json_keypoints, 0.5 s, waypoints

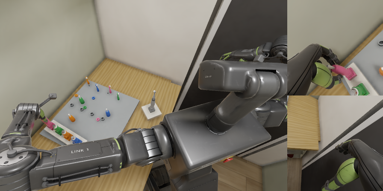R 284 -317 350, 1 0 -100, 96 29 0, 96, tips 15 -12 123, 21 106 124, 4 106 125, -13 107 122, -28 104 102. L 390 639 156, -1 0 -100, -81 -58 1, 29, tips 15 -25 124, 24 -68 125, 6 -69 126, -10 -40 67, -22 -39 60. Base. Camera -83 285 848, 54 -22 -81, -31 -95 5
{"right": {"points": [283.7, -316.7, 470.4, 228.8, -334.1, 350.2, 339.8, -300.5, 350.7], "thumb": [15.0, -12.0, 123.1], "index": [21.1, 105.7, 124.2], "middle": [4.0, 106.3, 125.3], "ring": [-12.5, 106.7, 121.6], "little": [-28.1, 104.4, 102.2]}, "left": {"points": [391.5, 639.5, 276.4, 370.4, 625.0, 156.7, 410.0, 653.5, 156.2], "thumb": [14.6, -24.9, 124.3], "index": [23.6, -68.4, 125.1], "middle": [5.9, -69.2, 125.5], "ring": [-9.8, -40.0, 66.5], "little": [-21.5, -38.7, 59.8]}, "base": [0.0, 0.0, 0.000]}

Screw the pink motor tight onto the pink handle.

{"left": {"points": [391.3, 641.0, 277.0, 387.1, 617.5, 156.8, 394.8, 666.2, 157.1], "thumb": [14.6, -24.7, 124.4], "middle": [5.9, -69.3, 125.6], "ring": [-9.8, -40.0, 66.6], "little": [-21.3, -38.7, 59.9]}}
